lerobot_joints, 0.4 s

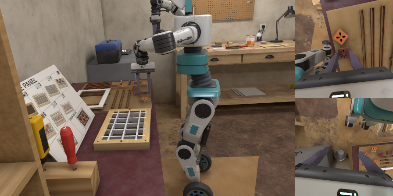R joints 135 54 -100 124 -53 98 -110, 310 -208 281, 0 0 -100, 0 100 0, 128. L joints 88 78 -100 138 81 -82 -17, 295 291 41, 0 0 -100, 98 22 0, 43. Torso joints 386. Base. Camera -19 1447 450, 23 -91 -35, -97 -23 -5
{"right_j1.pos": 135.0, "right_j2.pos": 53.9, "right_j3.pos": -100.1, "right_j4.pos": 123.6, "right_j5.pos": -53.5, "right_j6.pos": 97.7, "right_j7.pos": -110.1, "right_grip.pos": 100, "left_j1.pos": 87.9, "left_j2.pos": 78.2, "left_j3.pos": -100.2, "left_j4.pos": 138.2, "left_j5.pos": 80.5, "left_j6.pos": -82.2, "left_j7.pos": -16.6, "left_grip.pos": 34, "t1.pos": 385.5, "forward.pos": 0.0, "left.pos": 0.0, "turn_left.pos": 0.0}

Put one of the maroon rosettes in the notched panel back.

{"right_j1.pos": 135.1, "right_j2.pos": 53.9, "right_j3.pos": -100.1, "right_j4.pos": 123.7, "right_j5.pos": -53.4, "right_j6.pos": 97.7, "right_j7.pos": -110.0, "right_grip.pos": 100, "left_j1.pos": 92.0, "left_j2.pos": 86.4, "left_j3.pos": -95.3, "left_j4.pos": 136.6, "left_j5.pos": 88.4, "left_j6.pos": -87.4, "left_j7.pos": -23.4, "left_grip.pos": 26, "t1.pos": 385.5, "forward.pos": 0.0, "left.pos": 0.0, "turn_left.pos": 0.0}
